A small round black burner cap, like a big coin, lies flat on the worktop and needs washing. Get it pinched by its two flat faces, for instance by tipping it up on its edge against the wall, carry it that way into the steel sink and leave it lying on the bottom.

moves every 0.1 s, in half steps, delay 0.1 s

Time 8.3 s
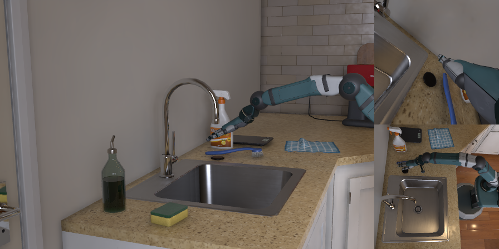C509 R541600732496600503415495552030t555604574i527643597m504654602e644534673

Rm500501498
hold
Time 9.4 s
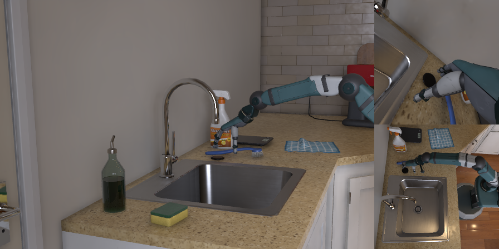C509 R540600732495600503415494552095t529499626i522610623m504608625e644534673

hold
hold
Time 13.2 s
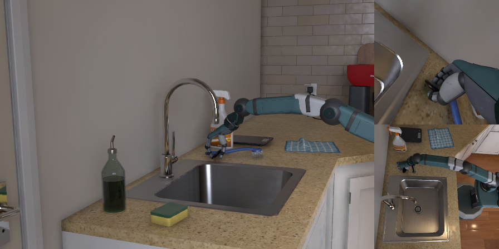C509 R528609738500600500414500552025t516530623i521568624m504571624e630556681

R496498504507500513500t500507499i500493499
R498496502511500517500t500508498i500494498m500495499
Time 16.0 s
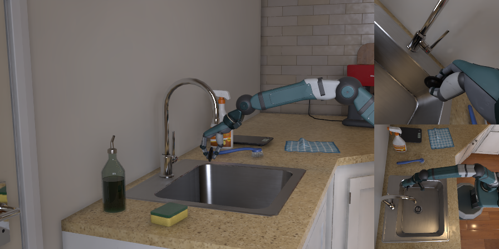C509 R521601694494600502405493530006t516539623i521559625m504561624e636536661

R493582453498494498500
R497572466498496500500
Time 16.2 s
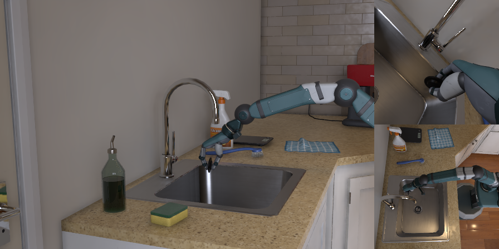C509 R520611688495600502404495527006t516539623i521559625m504561624e634537659

R498558478
R499544484500498500500
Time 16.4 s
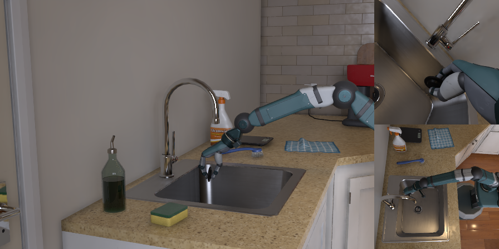C509 R520618685495600501404495526006t516539623i521559625m504561624e633539658

R499524490
R500512496
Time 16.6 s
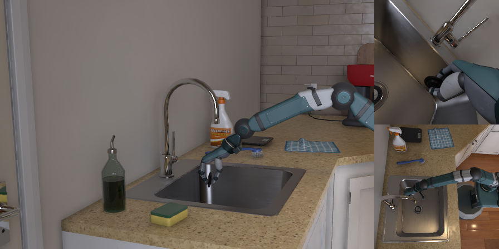C509 R520622684495600501403495526006t516539623i521559625m504561624e632540658

hold
hold
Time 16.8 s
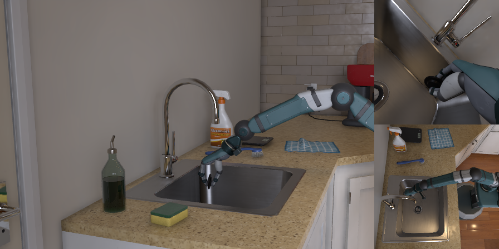C509 R520623683495600501403495526006t516539623i521559625m504561624e631541658

hold
R500512498502500506500
R500528498505500514500
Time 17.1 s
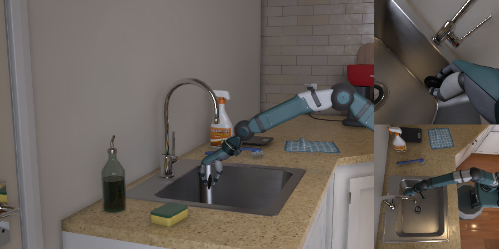C509 R520623683495600501403495526006t516539623i521559625m504561624e631541658

R502546498507500521500
R502556498508500525500
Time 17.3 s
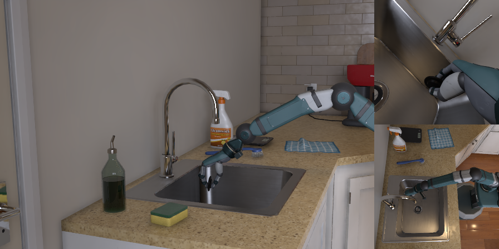C509 R520626683490600502404490525006t516539623i521559625m504561624e631540658

R502560498508500527500
R502562498506500525500
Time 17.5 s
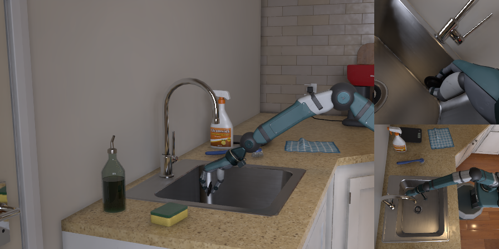C509 R519631683482598505405481525006t516539623i521559625m504561624e631541658

R500556498505500516500
R500550500503500508500
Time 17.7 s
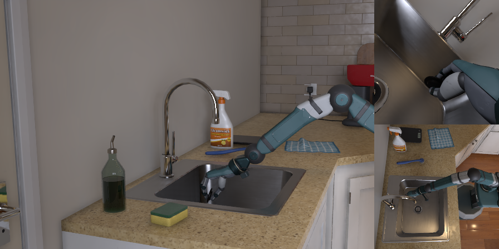C509 R519638683473596507407472524006t516539623i521559625m504561624e630543658

R500536500502500504500
R502526500
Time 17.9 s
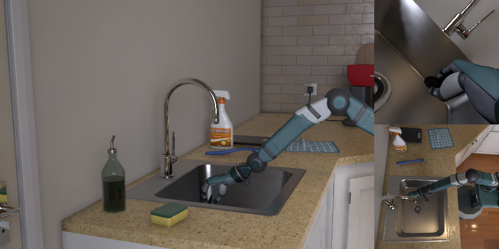C509 R519643683469595508408468524006t516539623i521559625m504561624e628545658

R500518500
R500518500
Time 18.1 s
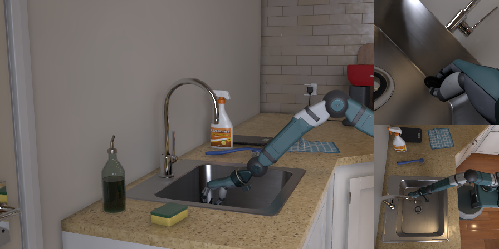C509 R519646683469595508408468524006t516539623i521559625m504561624e627547659

R500516500
R500512500498500498500t499510497i500492498m500496499
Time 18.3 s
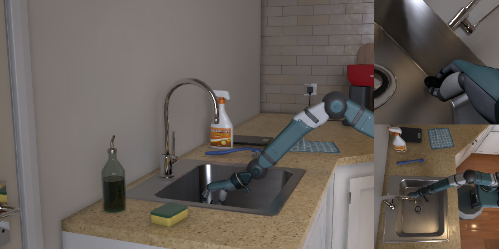C509 R519648683469595508408468524006t516539623i521559625m504561624e626548659

R500506500497500488500t500503499i500497499m500499500
R500504500494500477500t500499500i500501500m500501500
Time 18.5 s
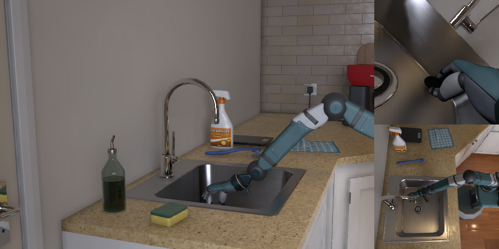C509 R519649683469595508408468524006t516539623i521559625m504561625e626549659

R502502500492500473500t500498500i500503500m500503500
R502502500494500475500t500501500i500500499m500500499
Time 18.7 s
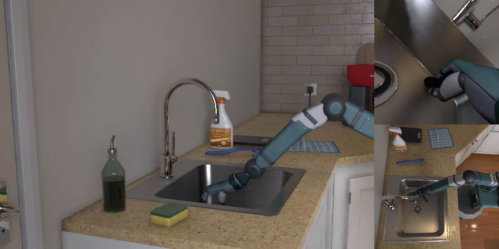C509 R519650683477597506406476524008t516537623i521560625m504561625e625550659

R504502500495500482500t500499500i500502500m500502500
R504502498495500486500t500494500i500505500m500505500
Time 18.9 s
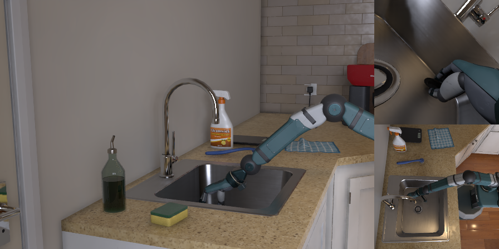C509 R520650683486599504404485525011t516536623i521561625m504563625e625551659

R504502498497500490500t500489500i500509500m500507500
R504502498498500494500t500488500i500508500m500505500
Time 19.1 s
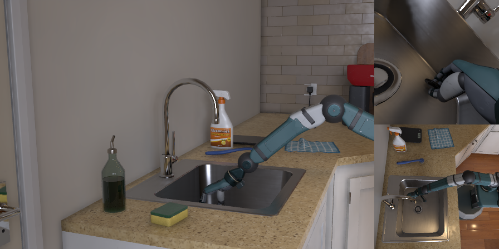C509 R521651683492600502404492525017t516533623i521564625m504566625e624551659

R506502498498500496500t499490501i500507501m500505501
R506500498t499492501i500505501m500506501
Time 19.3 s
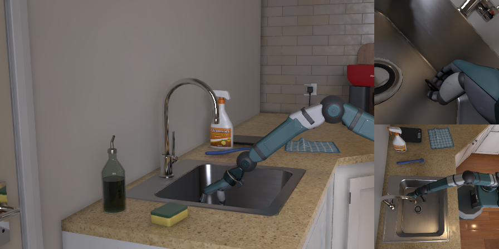C509 R521651682493600502403493525027t516527624i521569625m504569625e624551659

R506498498500500498500t500494500i500504500
R506498498t500494500i500504500m500505500
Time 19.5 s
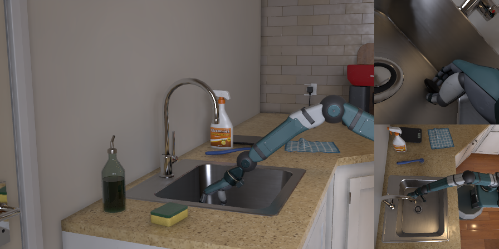C509 R522651682495600501403494525036t515521624i521572626m504572625e624551659

R506498498500500502500t500493500i500504500m500505500
R506498498t500495500
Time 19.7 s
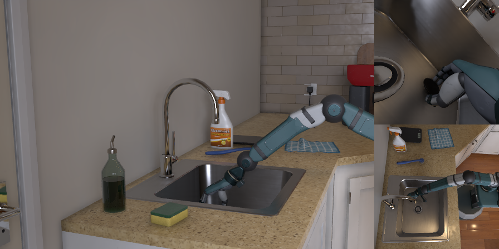C509 R522651682495600501403495525042t515518624i521575625m504575626e625551659

R504498500502500502500t500499500i500502500
Rt500502500
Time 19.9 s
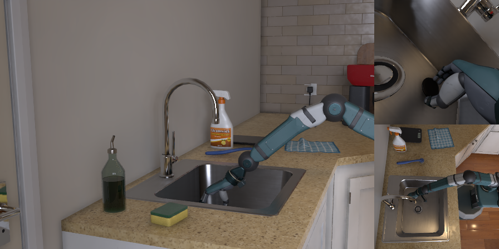C509 R523651682494600502403494525049t515513624i521577626m504578626e625550659

hold
R500500500500500500500
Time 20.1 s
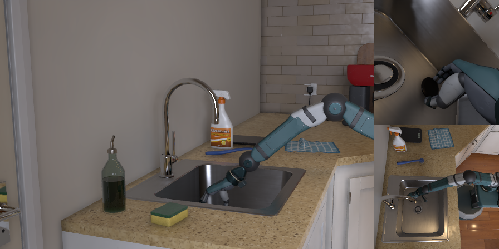C509 R523651682493600502403493525048t515515624i521578625m504578626e625549659

R502498498t500498500i500503500m500502500
R502492498
R504482498t500497500i500503500m500503500
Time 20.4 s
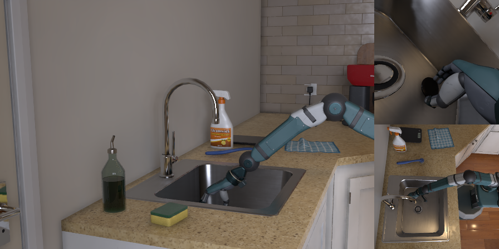C509 R523651682493600502403493525049t515515624i521578625m504579626e625549659

R504466500
R502448500t500497500i500502500m500502500
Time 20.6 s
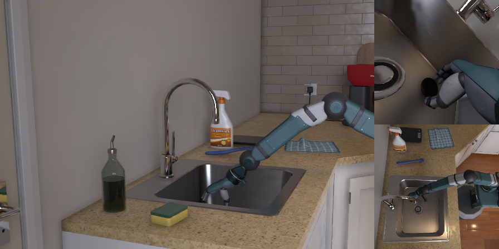C509 R524649682493600502403493525052t515514624i521581625m504580626e626548659

R500428500t500498500
R500410500t500497500i500502500m500502500
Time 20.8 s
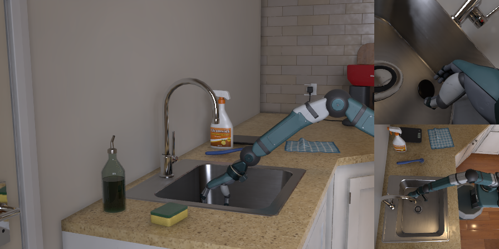C509 R524644682493600502403493525054t515512624i521581625m504582626e628545658

R502402500
R504402500t500497500i500503500m500503500
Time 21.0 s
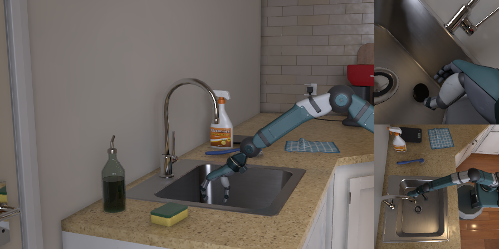C509 R524635682493600502403493525057t515511624i521582625m504582626e631541658

R506402498
R512402497t500497500i500504500m500504500
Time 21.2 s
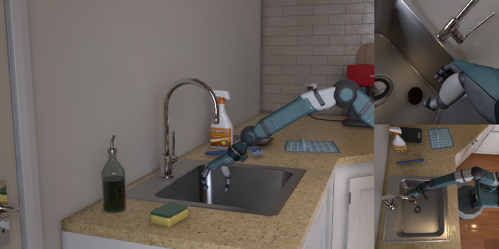C509 R524625682493600502403493525059t515510624i521584625m504584626e634537657

R526406496
R536412497500502500500t500496500i500503500m500503500
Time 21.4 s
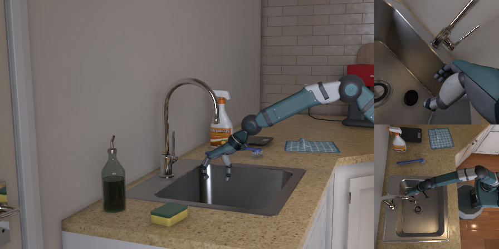C509 R525614681493600502403493525063t515508624i521586626m504586626e638533656

R546422495
R552434496t500497500i500503500m500503500
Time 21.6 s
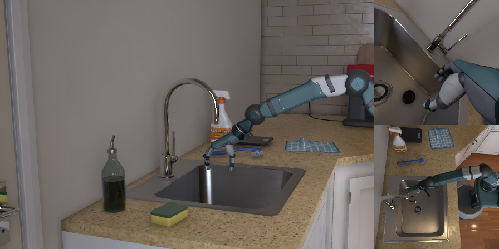C509 R529605681493600502404492525066t515507624i521587626m504588626e643528655

R550446496500502498500
R542458495t500498500
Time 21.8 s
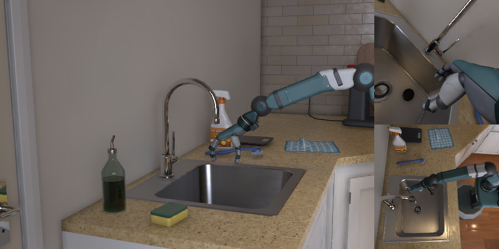C509 R534598681493600502404492526069t515505624i522589626m504589626e649523653

R530470496
R520480497
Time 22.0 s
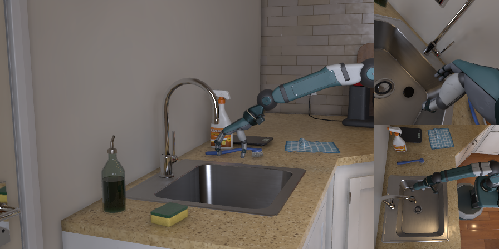C509 R539593680493600502404493526072t515504624i522590626m504590626e654520652

R510490501
hold
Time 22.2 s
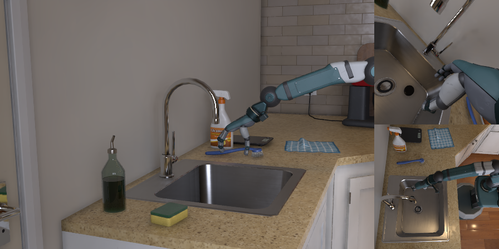C509 R542591680493600502404493526072t515503624i522590626m504590626e656518652

R500500500
hold
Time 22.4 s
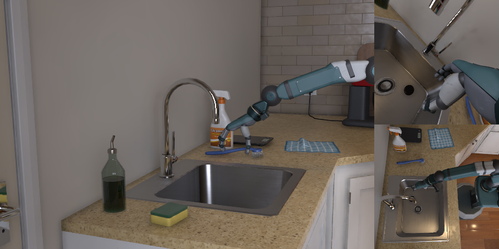C509 R542590680493600502404493527072t515503624i522590626m504590626e657518652

hold
hold
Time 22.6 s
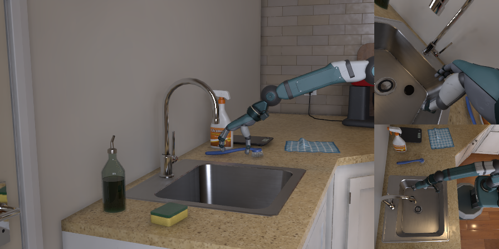C509 R542590680493600502404493526072t515503624i522590626m504590626e657518652

hold
hold
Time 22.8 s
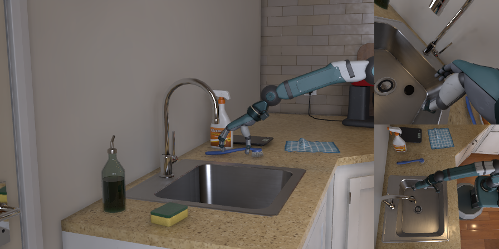C509 R542590680493600502404493526072t515503624i522590626m504590626e657518652

hold
hold
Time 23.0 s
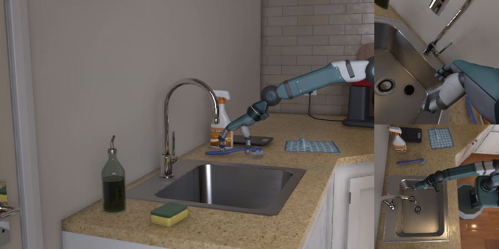C509 R542590680493600502404493526072t515503624i522590626m504590626e657518652

done
